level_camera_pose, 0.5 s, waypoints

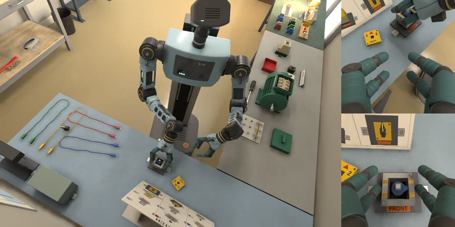R 43 1051 333, -32 69 -65, -90 -1 43, 63, tips 19 -40 131, 19 40 131, -19 37 131, -19 -38 131. L 249 978 379, -63 75 -22, -33 0 94, 30, tips 19 23 131, 19 -23 131, -19 -23 131, -19 23 131. Base. Camera 1119, 9 85 52, 99 -10 0
R511763333468569435410499543063t500500500i500500500m500500500r500500500 L562745345437575478467500594030t500500500i500500500m500500500r500500500 B500500500

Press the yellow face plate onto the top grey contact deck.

R507751334468569435410499543040t500513500i500488500m500490500r500510500 L556747335437575478467500594072t500521500i500479500m500479500r500521500
